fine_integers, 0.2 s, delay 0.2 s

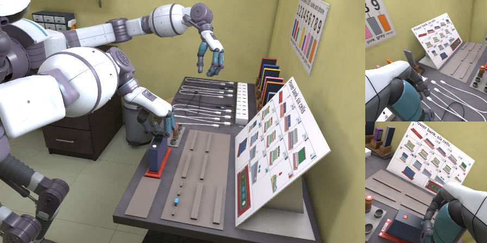R 669 -14 103, 6 -1 -100, 99 -14 6, 0, tips 24 48 133, 28 66 136, 9 54 92. L 757 445 170, -17 -26 -95, -84 54 0, 30, tips 21 -32 153, 30 -83 155, 6 -83 154. Base. Camera 855 -712 578, -14 86 -50, 98 18 4
66933,-1431,10298,23384,20233,632,0,2416,4814,13341,2778,6620,13618,880,5432,9236,75746,44466,17009,13728,-25073,2094,3047,2133,-3245,15309,2964,-8324,15494,587,-8340,15434,0,0,0

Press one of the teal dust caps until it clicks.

66935,-1427,9245,23382,20233,627,0,2410,4986,13253,2778,6318,13424,880,5432,8836,75730,44473,17027,13729,-25073,2095,3036,2171,-3319,15356,2962,-8344,15499,579,-8380,15497,4,8,-2
